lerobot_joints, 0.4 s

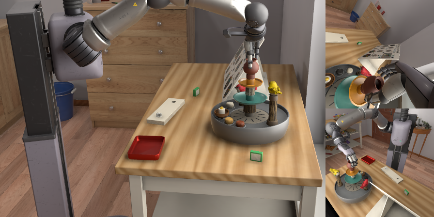R joints 128 4 -24 58 -123 79 74, 597 -197 244, 3 4 -100, 31 95 5, 58, tips 13 4 105, 18 74 106, 3 75 105, -10 75 102. Torso joints 758. Base. Camera 111 -1516 672, 13 91 -39, 99 -16 -5
{"j1.pos": 127.7, "j2.pos": 4.5, "j3.pos": -23.6, "j4.pos": 58.0, "j5.pos": -122.9, "j6.pos": 78.8, "j7.pos": 73.5, "grip.pos": 72, "thumb_x.pos": 12.6, "thumb_y.pos": 4.1, "thumb_z.pos": 104.7, "index_x.pos": 17.7, "index_y.pos": 74.3, "index_z.pos": 105.7, "middle_x.pos": 3.4, "middle_y.pos": 74.8, "middle_z.pos": 105.3, "ring_x.pos": -10.5, "ring_y.pos": 75.3, "ring_z.pos": 102.3, "t1.pos": 758.2, "forward.pos": 0.0, "left.pos": 0.0, "turn_left.pos": 0.0}

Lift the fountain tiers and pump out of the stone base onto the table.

{"j1.pos": 124.8, "j2.pos": 5.2, "j3.pos": -21.9, "j4.pos": 61.2, "j5.pos": -122.2, "j6.pos": 74.1, "j7.pos": 69.0, "grip.pos": 72, "thumb_x.pos": 12.8, "thumb_y.pos": 3.8, "thumb_z.pos": 104.7, "index_x.pos": 17.6, "index_y.pos": 73.7, "index_z.pos": 105.6, "middle_x.pos": 3.4, "middle_y.pos": 75.3, "middle_z.pos": 105.3, "ring_x.pos": -10.5, "ring_y.pos": 74.7, "ring_z.pos": 102.3, "t1.pos": 757.5, "forward.pos": -0.2, "left.pos": 0.0, "turn_left.pos": 0.0}
